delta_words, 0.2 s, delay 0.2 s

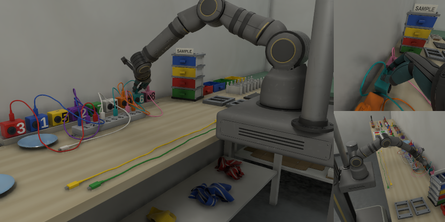R -127 245 1238, -50 76 42, 64 0 77, 5, tips 15 26 104, 14 48 105, 6 38 52. Base. Camera 326, 0 26 96, 100 0 0

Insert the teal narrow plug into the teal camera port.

R right 17 up 27 near 15 tipaway 0 open 3t500498500i500502499m500500500
